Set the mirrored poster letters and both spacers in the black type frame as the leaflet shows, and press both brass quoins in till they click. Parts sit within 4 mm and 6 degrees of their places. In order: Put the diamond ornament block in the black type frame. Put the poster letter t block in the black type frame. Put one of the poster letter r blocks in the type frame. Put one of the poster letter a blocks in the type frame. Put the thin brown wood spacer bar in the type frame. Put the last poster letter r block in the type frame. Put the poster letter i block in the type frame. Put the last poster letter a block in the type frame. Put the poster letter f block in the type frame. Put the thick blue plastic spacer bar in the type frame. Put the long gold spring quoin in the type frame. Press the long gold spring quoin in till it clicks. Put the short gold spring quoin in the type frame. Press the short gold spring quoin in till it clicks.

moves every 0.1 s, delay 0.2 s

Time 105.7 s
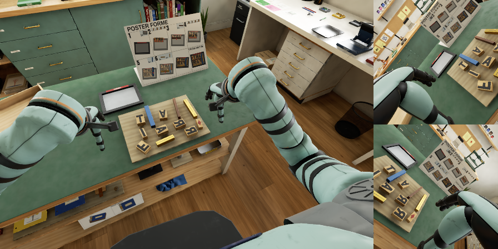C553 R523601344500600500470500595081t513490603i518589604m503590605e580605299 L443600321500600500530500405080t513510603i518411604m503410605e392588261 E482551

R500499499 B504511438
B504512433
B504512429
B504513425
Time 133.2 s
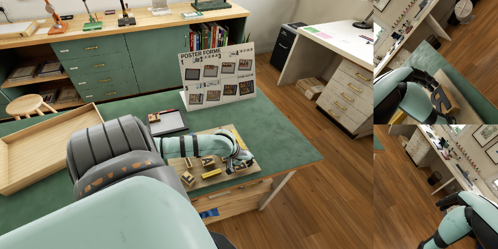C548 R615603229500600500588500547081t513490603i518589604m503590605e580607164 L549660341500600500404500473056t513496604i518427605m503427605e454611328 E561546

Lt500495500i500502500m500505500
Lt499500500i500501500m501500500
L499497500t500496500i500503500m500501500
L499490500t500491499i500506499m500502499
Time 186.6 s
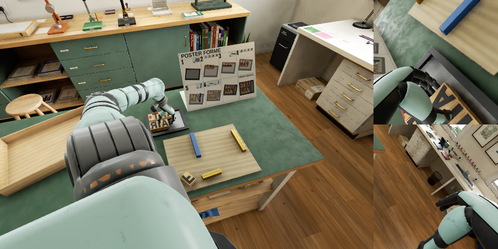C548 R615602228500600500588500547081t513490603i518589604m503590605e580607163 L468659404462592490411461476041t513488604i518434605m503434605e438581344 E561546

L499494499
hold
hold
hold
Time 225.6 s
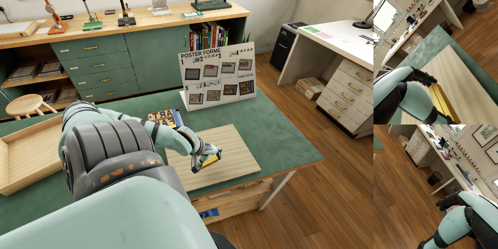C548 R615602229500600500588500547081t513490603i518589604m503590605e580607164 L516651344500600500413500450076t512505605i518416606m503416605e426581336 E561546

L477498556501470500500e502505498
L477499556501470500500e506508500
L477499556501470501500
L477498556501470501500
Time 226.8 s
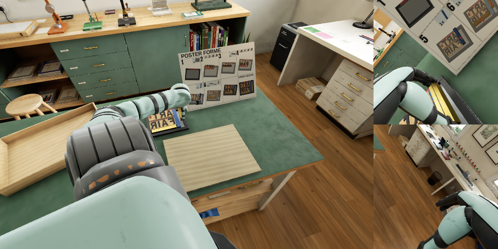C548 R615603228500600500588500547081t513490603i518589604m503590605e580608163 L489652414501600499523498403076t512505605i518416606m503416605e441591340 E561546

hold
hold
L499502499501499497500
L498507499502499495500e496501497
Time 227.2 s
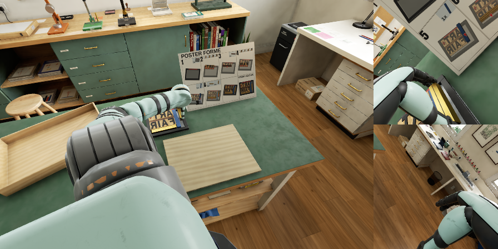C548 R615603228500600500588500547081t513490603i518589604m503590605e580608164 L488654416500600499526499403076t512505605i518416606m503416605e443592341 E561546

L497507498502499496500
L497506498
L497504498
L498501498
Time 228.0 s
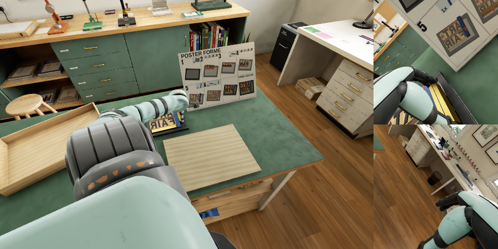C548 R615603228500600500588500547081t513490603i518589604m503590605e580608164 L487659416505600501527500404076t512505605i518416606m503416605e442593339 E561546

hold
Lt500493501i499504501m500503500
L499500499t500499500i500501500m500500501
Lt500501500i500499500m500499500
Lt500501500i500498499m500498500
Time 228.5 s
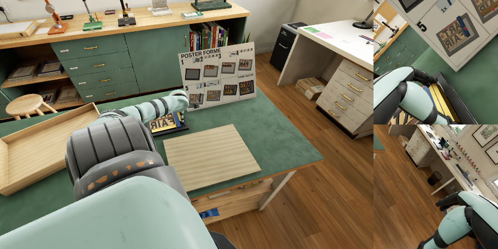C548 R615603229500600500588500547081t513490603i518589604m503590605e580608164 L487659416505600502527500404077t512505604i518416606m503417605e443593339 E561546

Lt500501500m500497500
Lt500502500m500497500
Lm500496500
L500499499499500500500i500501501m500496500
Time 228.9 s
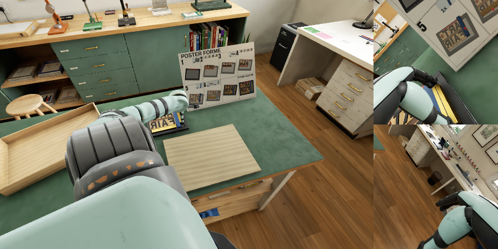C547 R615603229500600500588500547081t513490603i518589604m503590605e580608164 L487659416505600502527501404080t512508604i518414605m503416605e443594340 E561546

L501493499499501503500m500496500
L501488499499501505500
L501490499i500499500
L500494499499500501500
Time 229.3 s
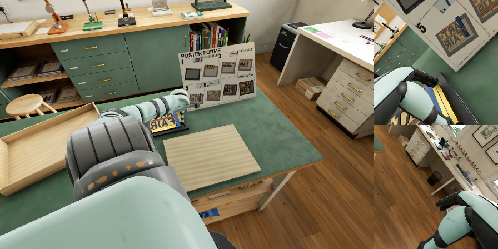C548 R615603229500600500588500547081t513490603i518589604m503590605e580608164 L487658415502600501526500404080t512509604i518414605m503411605e443593340 E561546

Lt501500500i500498499m500501500
hold
Lt501494501i500501500m500504500
Lt500489501i500506500m500509501
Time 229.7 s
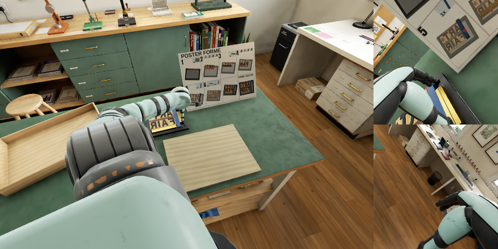C548 R615602228500600500588500547081t513490603i518589604m503590605e580607164 L487656415500600500526500404080t512509604i518414605m503411605e443592340 E561546

Lt500486500i500508499m500513500
Lt500490500i500507499m500512500
Lt500496500i500502499m500505500
Lt500498500i500504500m500504500
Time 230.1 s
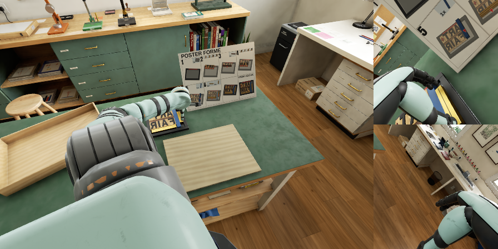C548 R615603228500600500588500547081t513490603i518589604m503590605e580608164 L487656415500600500526500404061t513496605i518423606m503422605e443592340 E561546

L500499499t500495500i500503500m500501500
L500502499t500499500i500502500m500502500
L499504498i500501500
L499505498
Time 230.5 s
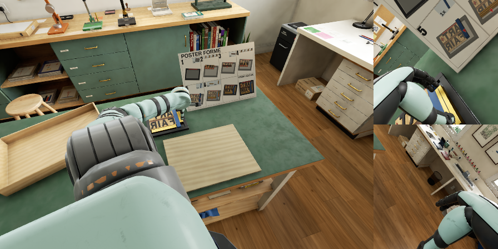C548 R615603228500600500588500547081t513490603i518589604m503590605e580607164 L487657416500600500526500404052t513492605i517427605m503427605e443592341 E561546

L499506499
L500506499
L500509498
L499511499
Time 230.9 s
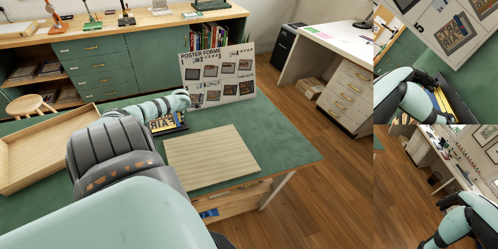C547 R615603229500600500588500547081t513490603i518589604m503590605e580608164 L487659416500600500526500404053t513493605i517428605m503428605e444594341 E561546

L499512499m500500501
hold
L499511499t499501500
L499507499i501501500
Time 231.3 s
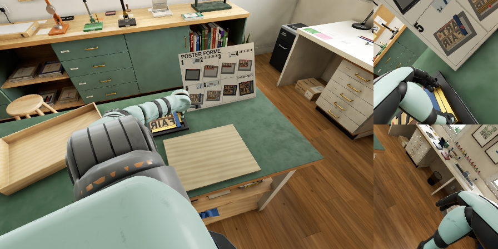C547 R615603229500600500588500547081t513490603i518589604m503590605e580608165 L487659417500600500526500404053t513493604i517427605m503428605e445594342 E561546

L499502499
L499495499
L500489499t499502500i500501500
L500489499t500501500
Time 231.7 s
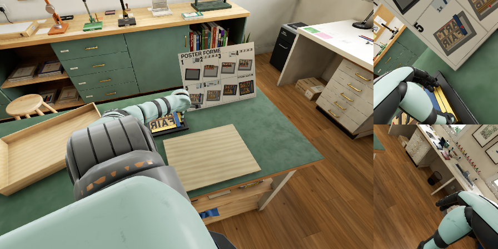C547 R615603229500600500588500547081t513490603i518589604m503590605e580608164 L487659416500600500526500404053t513493604i518428605m503428605e444594340 E561546

Lt501500500
hold
hold
L500490499t500502500i500497500m500497500
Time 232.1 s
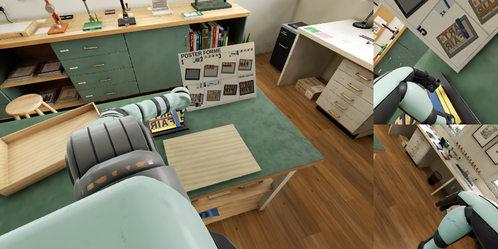C548 R615602228500600500588500547081t513490603i518589604m503590605e580607164 L487656415500600500526500404053t513494604i518428605m503428606e443593340 E561546

L499480498t500503500i500496500
L498471492e486486501
L498465484e481483499
L498463476
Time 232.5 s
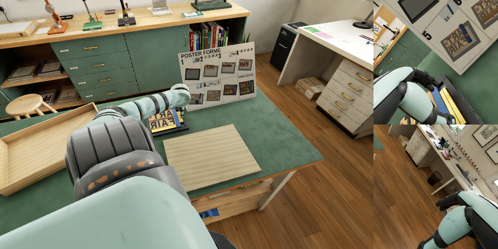C548 R615603228500600500588500547081t513490603i518589604m503590605e580607163 L487651415500600500526500404058t513496604i518425605m503425606e442591340 E561546

L498462472
L498462470
L497464471
L498470476
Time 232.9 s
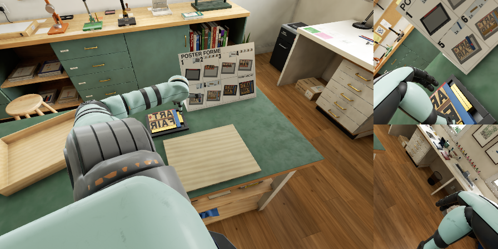C548 R615603229500600500588500547081t513490603i518589604m503590605e580608164 L487635405500600501526501404059t513497604i518424605m503425606e432584339 E561546

L499478483
L499488490
L499495496
hold
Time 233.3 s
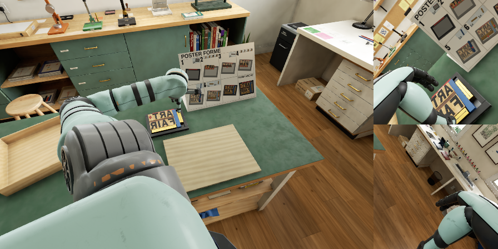C547 R615603229500600500588500547081t513490603i518589604m503590605e580608164 L486624396500600501526500404059t513497604i518424605m503425606e426579337 E561546

hold
hold
hold
hold
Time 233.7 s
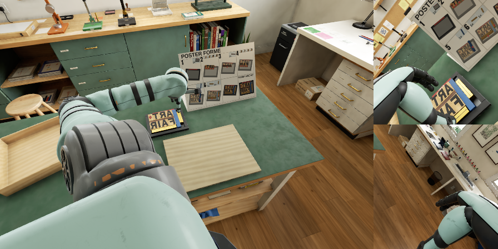C548 R615603229500600500588500547081t513490603i518589604m503590605e580608164 L486624395500600500526500404059t513497604i518424605m503425606e426578337 E561546

hold
hold
hold
hold
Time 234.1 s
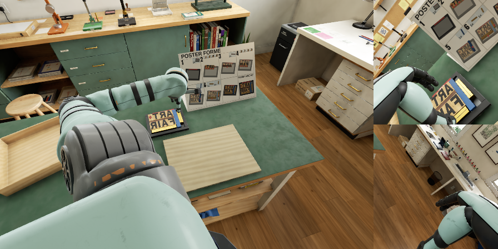C548 R615603229500600500588500547081t513490603i518589604m503590605e580608164 L486624396500600500526500404059t513497604i518424605m503425606e426578337 E561546

hold
hold
hold
hold
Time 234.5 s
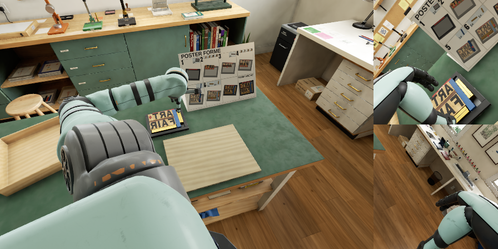C548 R615603229500600500588500547081t513490603i518589604m503590605e580608164 L486624395500600500526500404059t513497604i518424605m503425606e426578337 E561546

done
